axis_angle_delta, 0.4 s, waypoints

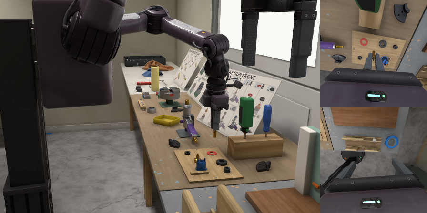R 304 -530 442, 0 0 -100, 0 -100 0, 110. L 514 63 136, 0 0 -100, -5 -100 0, 9. Base. Camera 6 -951 505, 28 93 -26, 96 -29 -1

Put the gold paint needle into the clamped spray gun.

right position: 0.0 0.0 0.0; rotation: -0.78 -0.62 -0.04 0.1
left position: 0.4 9.2 3.0; rotation: -0.06 -0.05 1.00 0.8; gripper: 0.8
